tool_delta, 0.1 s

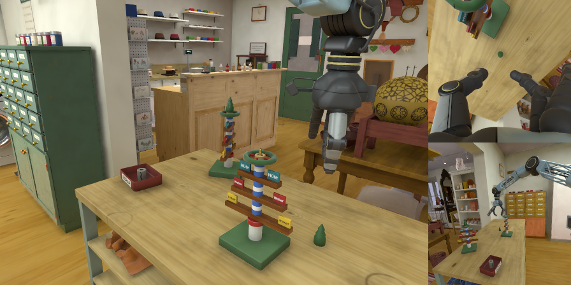R 245 213 569, -1 100 0, 28 1 96, 46, tips 0 -37 176, 30 124 158, 0 33 178, -30 123 158. Camera 431, 0 31 95, 100 -1 0

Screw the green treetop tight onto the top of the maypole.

R493503553499499497492t500505500i500502499m500496500r500502498
